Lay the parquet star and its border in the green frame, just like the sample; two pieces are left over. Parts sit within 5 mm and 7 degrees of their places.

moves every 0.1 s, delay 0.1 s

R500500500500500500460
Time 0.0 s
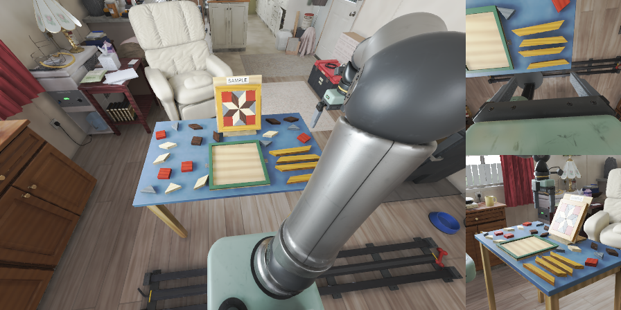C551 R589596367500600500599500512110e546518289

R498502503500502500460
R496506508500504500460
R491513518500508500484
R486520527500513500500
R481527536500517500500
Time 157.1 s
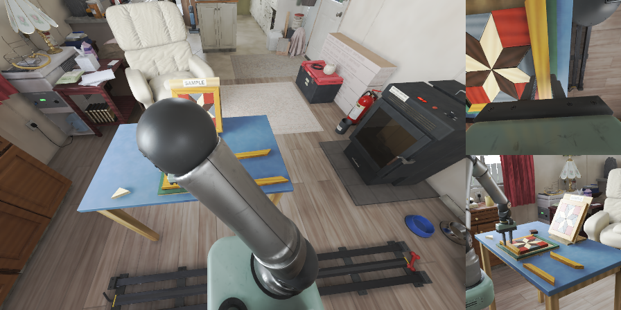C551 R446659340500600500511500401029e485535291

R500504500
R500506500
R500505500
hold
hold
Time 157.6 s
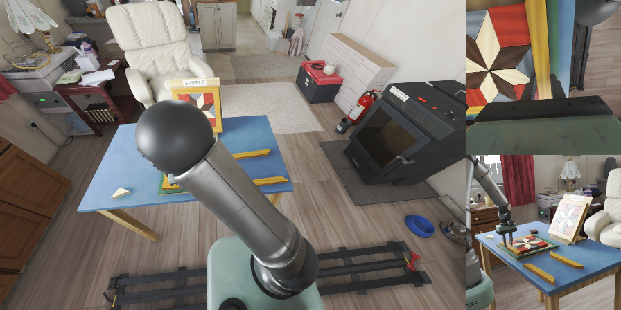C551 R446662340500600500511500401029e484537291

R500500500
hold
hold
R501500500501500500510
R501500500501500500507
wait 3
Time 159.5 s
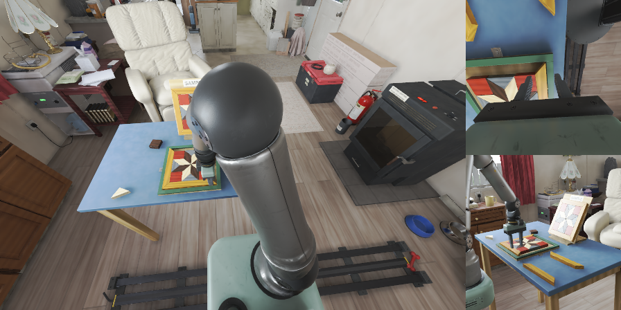C551 R482653343499600500513500401046e504525290

R557500503500499499500
R558500503500499500500
R558501503500499500500
R556502502500499499500
R551504502500499499500
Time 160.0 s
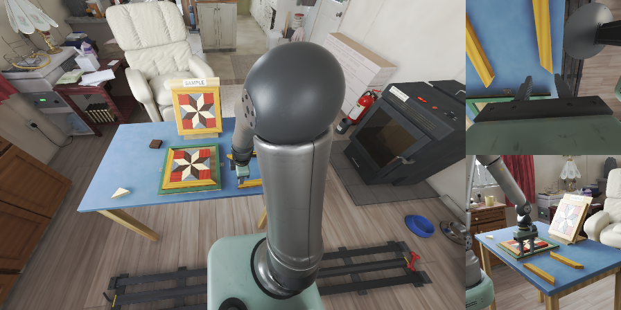C551 R513653344500600500515500401046e518521291

R544506502
R530507502
R517507501500499499500
R507505500
R502502500500500500500
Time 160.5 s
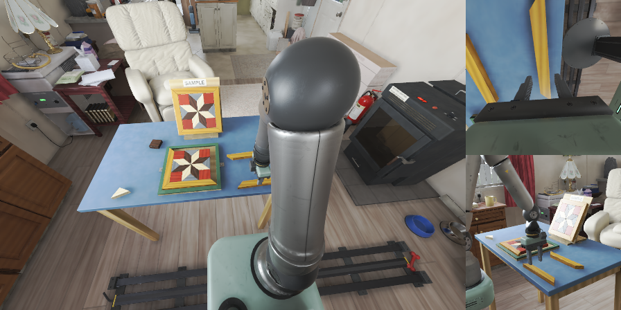C551 R531656345500600500517500401046e524521296

R500500500
hold
hold
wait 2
R499505500
R499510500
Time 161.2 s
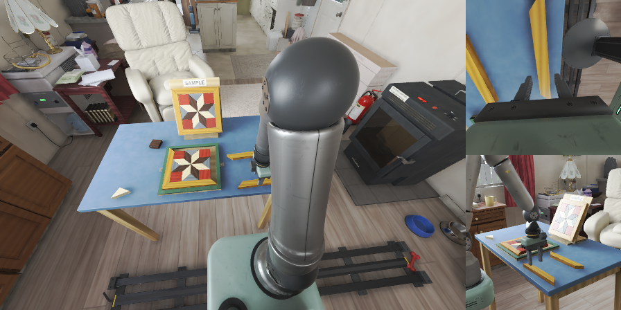C551 R531657346500600500517500401046e524522297

R499514500
R499515500
R500513500
R500509500
R500505500
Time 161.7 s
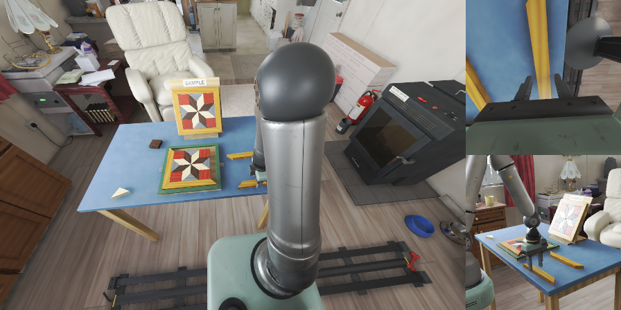C551 R530664345500600500517500401046e522525303

R499502500
R499501500
hold
hold
R500500500500500500476
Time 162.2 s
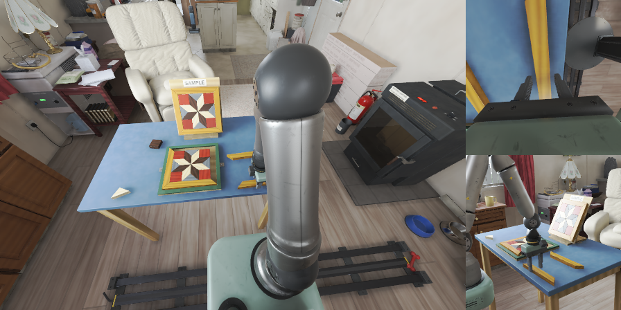C551 R530665345500600500517500401046e522525305

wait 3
R500500500500500500492
hold
hold
R500493500
R499486500500499500500
R492477503500493500500
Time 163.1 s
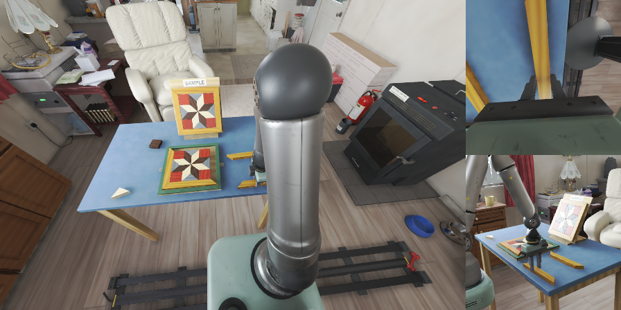C551 R530664345500600500517500401029e522525304

R483472507500485500500
R471477511500475500500
R462486515500467500500
R457494517499464500500
R457498517500464500500
